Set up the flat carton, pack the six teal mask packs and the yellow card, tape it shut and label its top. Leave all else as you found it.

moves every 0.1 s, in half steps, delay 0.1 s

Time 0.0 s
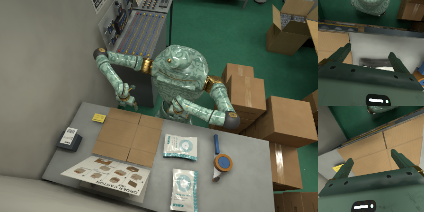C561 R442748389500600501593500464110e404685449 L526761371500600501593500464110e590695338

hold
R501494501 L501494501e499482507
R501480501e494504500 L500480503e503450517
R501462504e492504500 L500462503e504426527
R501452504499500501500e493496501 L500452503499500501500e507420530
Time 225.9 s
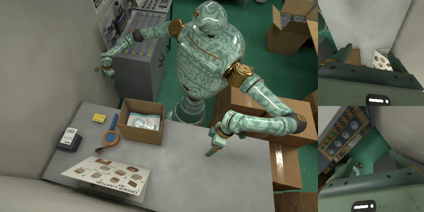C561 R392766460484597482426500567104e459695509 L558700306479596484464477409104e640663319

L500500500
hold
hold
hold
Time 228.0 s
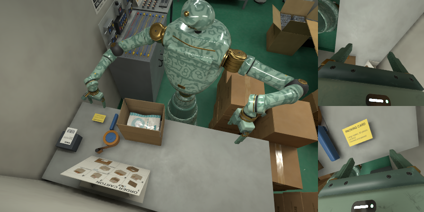C561 R380766400493597477405500532104e424695474 L593700323487597477502477403104e662663364

B503485538
B502491522
hold
hold
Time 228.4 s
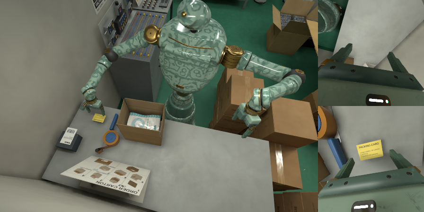C561 R380766386495597477403500523104e417695460 L600700329490597476512477403104e665663379

hold
hold
hold
hold
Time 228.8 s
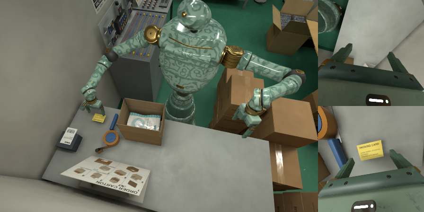C561 R380765386495597476403500523104e417695460 L600700329490597476512477403104e665663379

hold
R503532494
R506566489
R503574486
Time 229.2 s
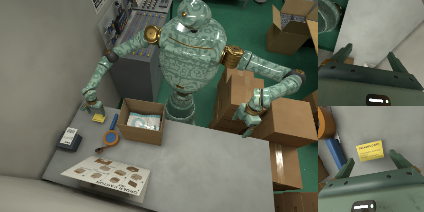C561 R381772385495597477403501523104e418698457 L600700329490597476512477403104e665663379

R499556487
R500536492
R500522494
R500512497
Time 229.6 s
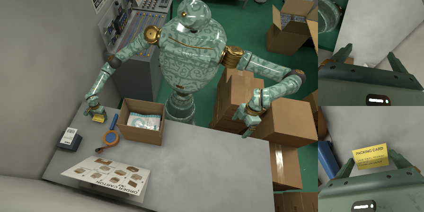C561 R381781383495597476403501523104e421702452 L600700329490597476512477403104e665663379

hold
hold
R500498500501500501482
hold
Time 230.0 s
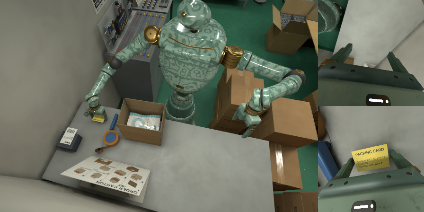C561 R381782382495597477403500523103e422702451 L600700329490597476512477403104e665663379

R500498500500500500500
hold
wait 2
R501498501
R500488500
